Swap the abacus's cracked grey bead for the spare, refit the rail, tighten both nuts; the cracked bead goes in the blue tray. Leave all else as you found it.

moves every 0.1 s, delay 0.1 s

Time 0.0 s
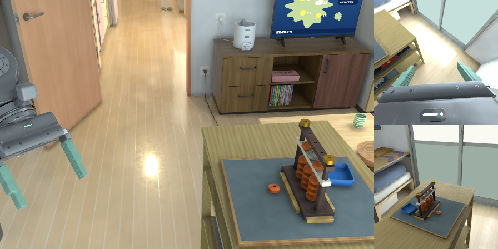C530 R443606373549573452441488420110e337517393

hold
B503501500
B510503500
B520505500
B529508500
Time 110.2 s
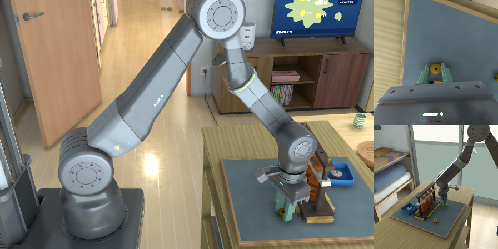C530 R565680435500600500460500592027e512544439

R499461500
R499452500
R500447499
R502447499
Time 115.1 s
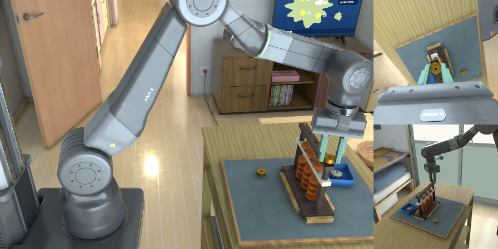C530 R588635437500600500409500542027e504537435

R498500499500553500500
R498500499501554500500
R498500499501554500500
R498500499500553501500
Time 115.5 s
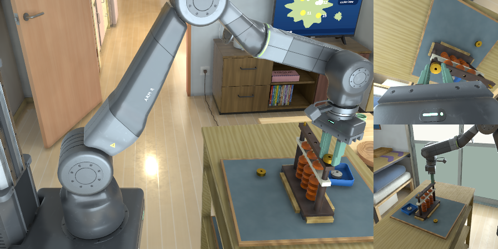C530 R588635437501600500469500595027e504537435

R498500499500553501500
R498500499501554500500
R498500500501554500500
R498500500501553500500
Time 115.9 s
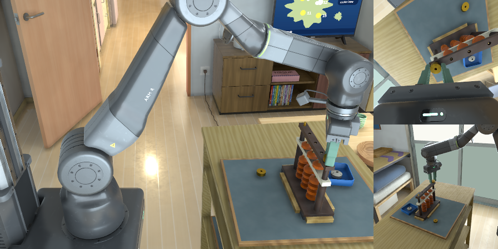C530 R588635436500600500549500587027e504537435

R498500500501553500500
R499500500501553500500
R499500500501553500500
R499500500501554500500
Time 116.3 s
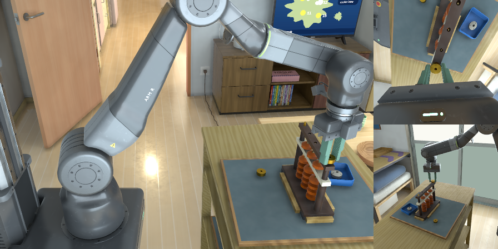C530 R588636436500600500597500524027e504537435

R499500500501554500500
R499500500500553500500
R499500500500553500500
R499500500500553499500
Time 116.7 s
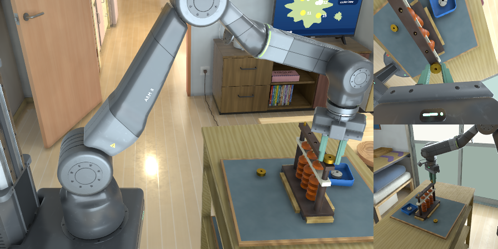C530 R588636436500600500584500445027e504537435

R499500500500550500511
R499500499500531500500
R499500499500510499500
hold
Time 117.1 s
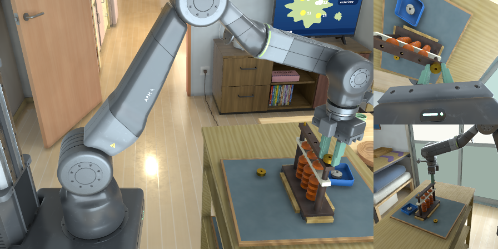C530 R588636436500600500549500413027e504537435

hold
hold
R499498500500496500500
R500499500500477500500
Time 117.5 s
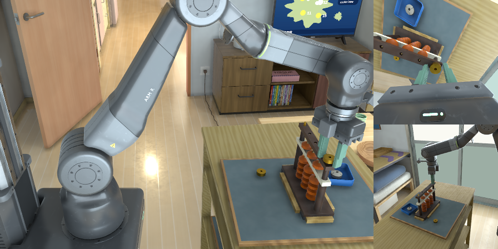C530 R588636436500600500551500414038e504537435

R500499500500457500500
R499499500500449500500
R498499500500447500500
R499499500500446500500
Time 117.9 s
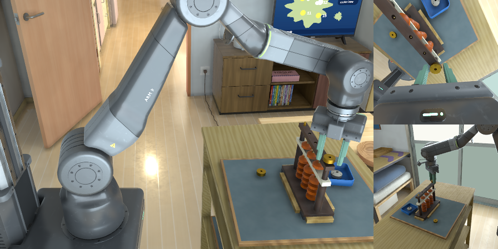C530 R588636436500600500595500470038e504537435

R499499499501447500500
R499500499501447500500
R499500499500446499500
R499499500500446499500
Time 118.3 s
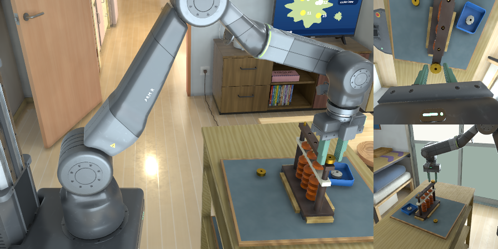C530 R588636436500600500587500550038e504537435

R499499500500447500500
R499499500500447500500
R499499500500447500500
R499499500500447500500
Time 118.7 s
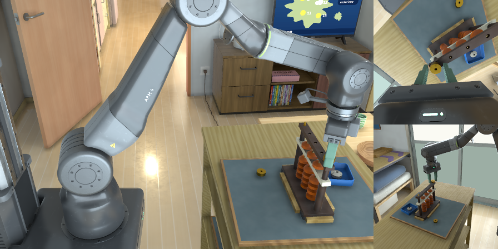C530 R588636436500600500523500597038e504537435

R499499499500447500500
R499499499500446500500
R499499500500446499500
R499500500500447499500
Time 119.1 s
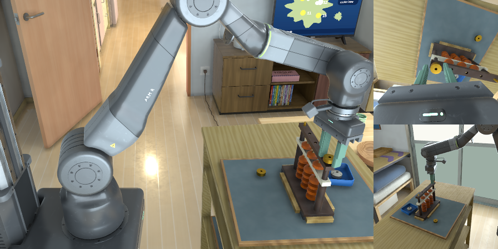C530 R588636436500600500444500583038e504537435

R499500499500447500500
R499499499500447500500
R499499500500447500500
R498499500500447499500
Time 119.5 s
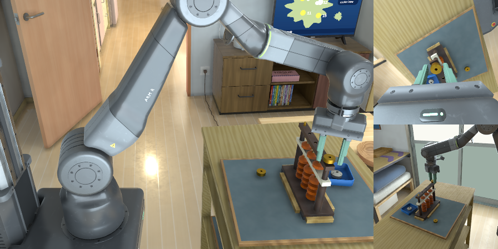C530 R588636436500600500401500516038e504537435

R499499500500446499500
R499499500500446500500
R499500500500447500500
R499500499500447500500
